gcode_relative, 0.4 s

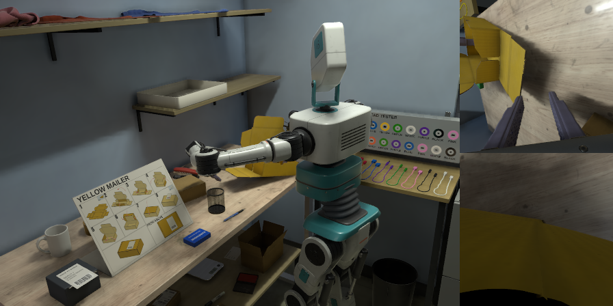R 448 -199 37, 4 23 -97, -16 -96 -24, 9. L 506 211 96, 20 -67 -71, -19 68 -70, 46. Base. Camera -863 1316 850, 71 -61 -35, -66 -75 -5

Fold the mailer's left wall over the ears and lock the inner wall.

T1 G91 G1 X-0.4 Y0.4 Z0.1 A-0.9 B0.0 C0.5 S0.2
T2 G91 G1 X0.0 Y-0.1 Z-39.8 A-0.3 B0.1 C0.1 S45.7
